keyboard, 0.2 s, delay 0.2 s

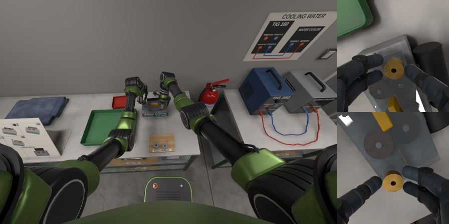R -23 759 543, 4 100 8, 38 -9 92, 26, tips 0 -23 145, 12 20 146, -12 20 146. L -190 758 590, -4 100 -8, 41 9 91, 26, tips 0 23 145, 12 -20 146, -12 -20 146. Base. Head 0 57. Camera 1724, 0 84 54, 100 0 0

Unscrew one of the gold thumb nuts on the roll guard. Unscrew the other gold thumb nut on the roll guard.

R> r1 e22 z4 L> e21
